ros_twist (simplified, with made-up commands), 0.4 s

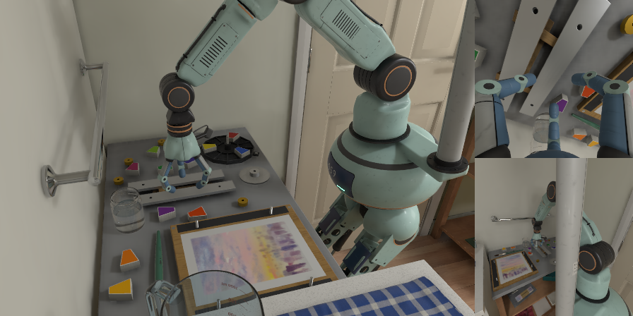R 525 14 879, 0 0 -100, -1 100 0, 63, tips 0 -39 142, 34 20 142, -34 20 142. Base. Camera 598 806 1425, -23 -83 -51, -96 26 0

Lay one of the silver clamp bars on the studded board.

twist: {linear: {x: 0.001, y: 0.000, z: -0.004}, angular: {x: 0.00, y: 0.00, z: 0.00}}
gripper: {position: 0.063}
thumb: {thumb_x: 0.000, thumb_y: 0.000, thumb_z: 0.000}
index: {index_x: 0.000, index_y: 0.000, index_z: 0.000}
middle: {middle_x: 0.000, middle_y: 0.000, middle_z: 0.000}
cmd_vel: {linear: {x: 0.000, y: 0.000}, angular: {z: 0.000}}
